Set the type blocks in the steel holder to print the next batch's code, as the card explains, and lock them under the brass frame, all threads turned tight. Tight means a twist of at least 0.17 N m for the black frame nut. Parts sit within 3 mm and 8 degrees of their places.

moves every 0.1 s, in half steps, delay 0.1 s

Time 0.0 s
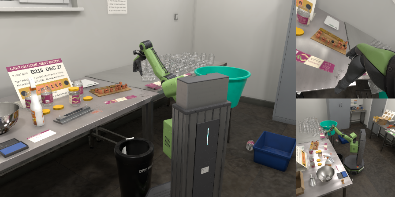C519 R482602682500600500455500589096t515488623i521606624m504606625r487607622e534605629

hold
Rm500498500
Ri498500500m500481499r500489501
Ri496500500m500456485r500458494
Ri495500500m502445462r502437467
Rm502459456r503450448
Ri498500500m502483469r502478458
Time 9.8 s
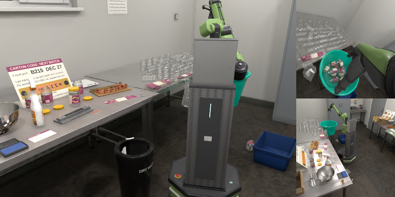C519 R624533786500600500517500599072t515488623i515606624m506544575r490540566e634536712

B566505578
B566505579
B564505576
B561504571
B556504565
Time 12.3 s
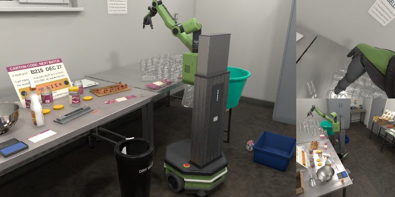C519 R496534813500600500435500576072t515488623i515606624m506544575r490540566e560536773

B500501578
B499501580
R498500498 B499501582
B499501584
B499501586
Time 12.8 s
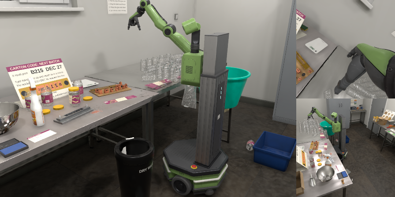C519 R468534779500600500416500554072t515488623i515606624m506544575r490540566e540536760

B499501586
B499501587
B499501586
B499501585
B499502584
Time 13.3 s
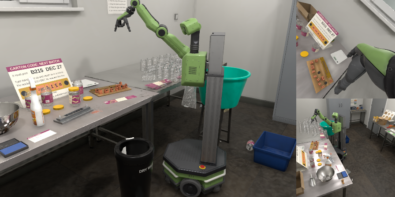C519 R450533734500600500403500524072t515488623i515606624m506544575r490540566e525536739

B499502582
B498502580
B498502577
B499502575
B499502571
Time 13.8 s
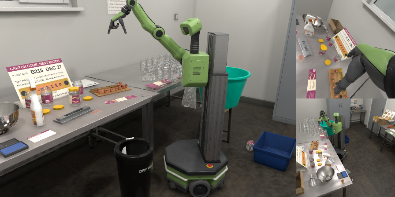C519 R447533689500600500400500494072t515488623i515606624m506544575r490540566e517536716

B499502566
B499502562
R502498502 B499502557
B499502551
R498500502 B499502547
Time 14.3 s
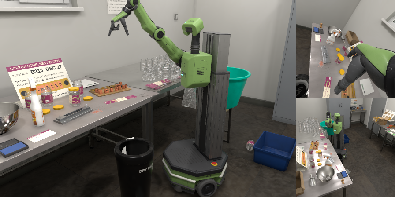C519 R454533653500600500405500470072t515488623i515606624m506544575r490540566e516536696

B499502540
B499502534
B498502528
B498502522
R500498502 B498502517
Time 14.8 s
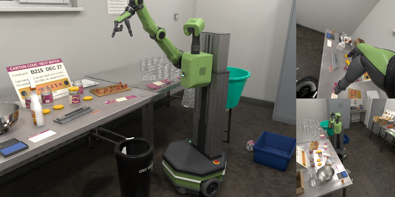C519 R462533633500600500410500457072t515488623i515606624m506544575r490540566e517536685

R498500502 B498502510
hold
hold
hold
R500500500
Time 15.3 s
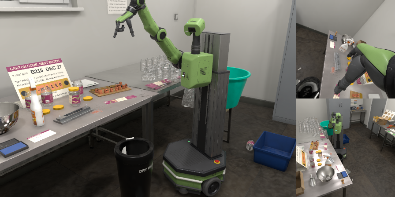C519 R465533629500600500411500454072t515488623i515606624m506544575r490540566e517536683

hold
hold
R476508505496504499500t500505501i500495501 B500500500
R449518509490508497500t500512501i500489501
R423530514485514496500t500512501i500487501
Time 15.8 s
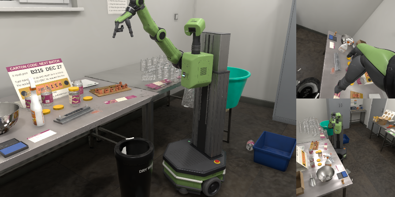C519 R462534630500600498411499455067t515491624i515602625m506544575r490540566e516537683

R410538520483516496500t500513500i500487500
R407540526481518496500t500512500i500487500
R407544530481518496500t500513500i500487500
R405546532482520498500t500513500i500487500
R408548534482520498500t500511500i500488500
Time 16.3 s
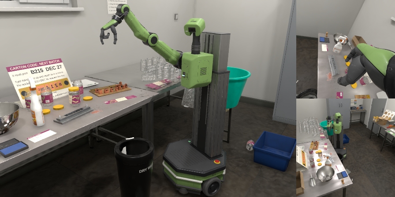C519 R438545636503598482405497470035t515511624i515580625m506544575r490540566e504545687

R414548539484520500500t500509500i500488500
R416550541486520500500t500509500i500496500
R417554545486520500500t500508500i500496500
R420556551486520500500t500502499i500495499
R422556554488520500500t501513497i502482496m500500497r500500498
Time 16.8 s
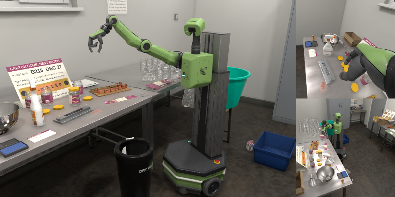C519 R415559645499595468401495489015t515526624i516568625m506544574r490540566e492557694

R424556556488522502500t500504499i500496499m500500499r500500499
R429558557488522502500t501515496i501489496m500500498r500500498
R431560561490520501500t499495502i498509503m500500502r500500501
R436560565490520503500i498508502
R442560566491520505500
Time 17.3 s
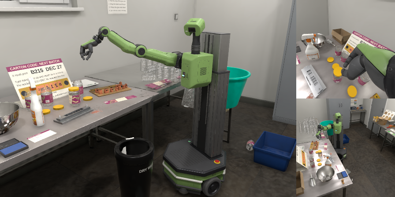C519 R395574660491591459401495509003t515533623i516560624m506543573r490540565e484567702

R444560568493520505500
R447560571492520503500
R449560575492522503500
R453558577495520505500
R458558580495520507500
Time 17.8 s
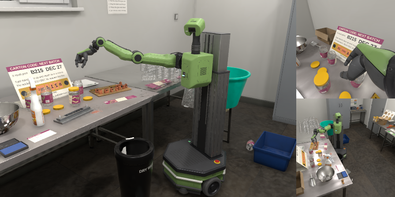C519 R380590679480587455404493529012t515528625i515565625m506544575r490540566e479580710

R460558582495520507500
R464558583497520506500
R468554585497520506500
R473554588499520508500
R475552590499518508500
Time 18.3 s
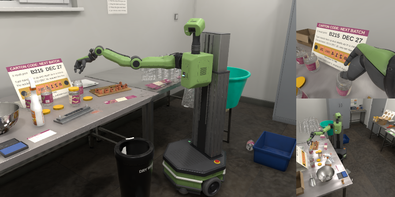C519 R369605701467584457412489546012t515527625i515565625m506544575r490540566e476592720

R477552592499518508500
R482548595499518510500
R488544596501518510500
R490542598503518510500
R494540598503516512500
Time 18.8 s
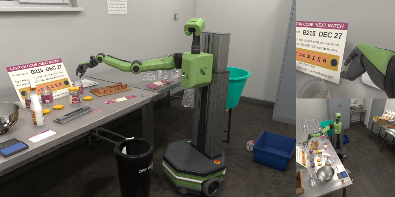C519 R363618726453581464422482560012t515527625i515565625m506544575r490540566e476603732

R496538599503516512500
R501534601506516513500
R505528602506514513500
R509524604508514513500
R513518603508512515500
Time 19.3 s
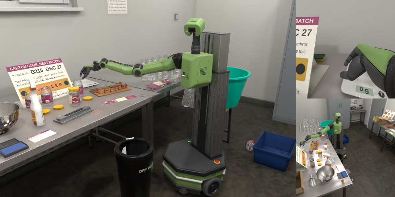C519 R362627754440576475434471569012t515527625i515565625m506544575r490540566e479613745

R517514603508512517500
R519508604510510517500
R523502604512508517500
R527496603512506517500
R531486601514504518500
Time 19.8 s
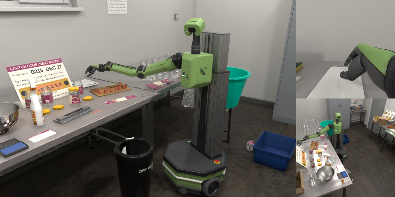C519 R366629782427567488446455571012t515527625i515565625m506544575r490540566e486620760

R535476598517502520500
R540466594521498520500
R543456585523494519500
R545446571525488521500
R543438553527482519500
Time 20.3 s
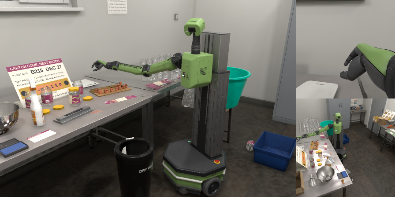C519 R375621807416554497455434560012t515527625i515565625m506544575r490540566e497622779

R540436531526478515500
R535438510524474511500
R531444490523472507500
R527452476523470503500
R525460462520468499500
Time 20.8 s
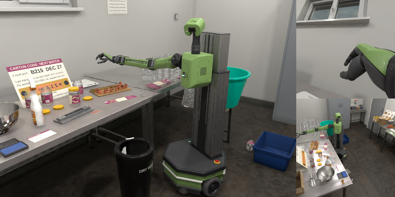C519 R385604811412546489453418533012t515527625i515565625m506544575r490540566e509612796

R524466453520466495500
R523474445517466494500
R522482439517466490500
R522490435515468488500
R522496433514468486500
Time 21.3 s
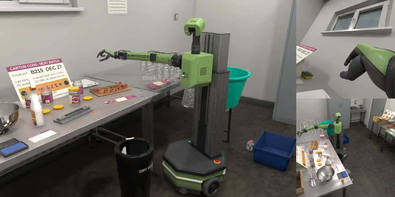C519 R391597797421554471443418502012t515527625i515565625m506544575r490540566e514597802

R523504430514468482500
R523510430514470480500
R525514430512470480500
R528518432511470478500
R530524434511472476500
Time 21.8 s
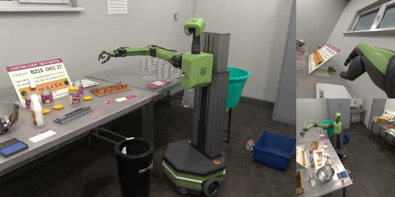C519 R399600778441569459434429475012t515527625i515565625m506544575r490540566e514584802

R532528433511472474500
R534530435511474474500
R534532437511474472500
R537536441511476472500
R541538442511476472500
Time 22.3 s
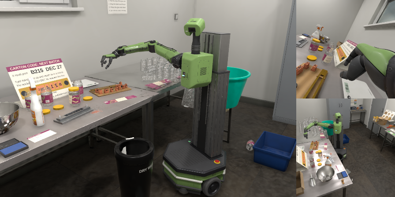C519 R409609760470584456428449452012t515527625i515565625m506544575r490540566e511572797

R543538444508478471500
R544538448510480468500
R546540452510480468500
R543536456511482472500
R529522474506488483500
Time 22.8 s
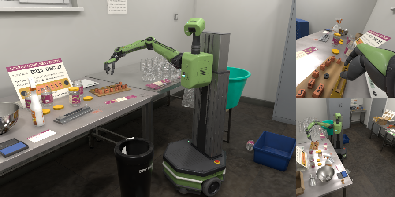C519 R422620747503592461429475434012t515527625i515565625m506544575r490540566e505565790

hold
R502500500
hold
R503502496502500498500
R520514483504492487500
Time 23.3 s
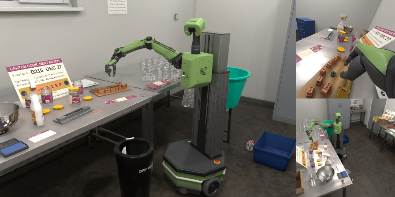C519 R424622744509592463430479431012t515527625i515565625m506544575r490540566e503563788

R539528471507486477500
R540532469509486475500
R533526476507490479500
R524518483506492485500
R519512490505494489500
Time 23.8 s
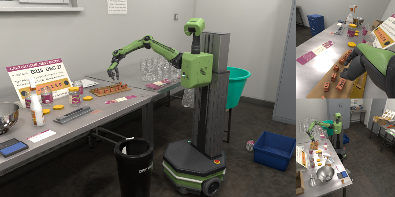C519 R434629738529591471435496424012t515527625i515565625m506544575r490540566e500561782

R509506495501498494500
R504502498
R500498500500500500500
R500498500
R502502500
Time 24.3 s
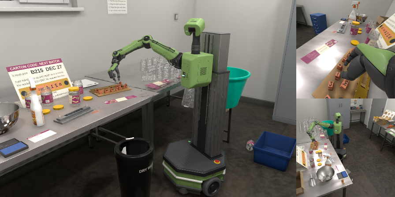C519 R436630738533590472437500423012t515527625i515565625m506544575r490540566e499560781

R512514497498500496500
R521526493495502493500
R519534494
R512534497
R506530497502500502500
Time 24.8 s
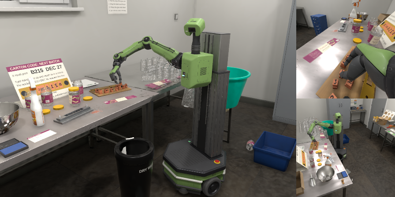C519 R439636736536588470436500423012t515527625i515565625m506544575r490540566e499563782

R502524500502500504500
R502520500502500504500
R500514500
R500506498
R500502498
